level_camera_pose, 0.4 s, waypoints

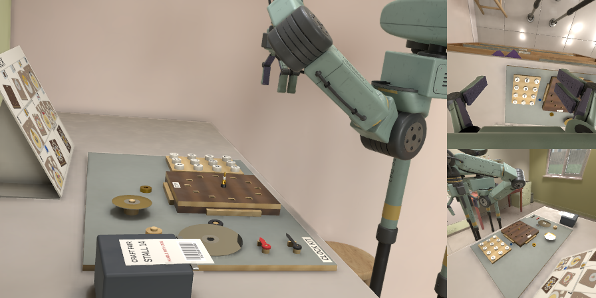R 151 161 1379, 0 100 0, 33 0 -94, 120. Base. Camera 383, 3 24 97, 99 -11 0
R538540595500600500533500406120 B500500500

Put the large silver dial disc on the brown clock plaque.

R531545583500600500588500453120
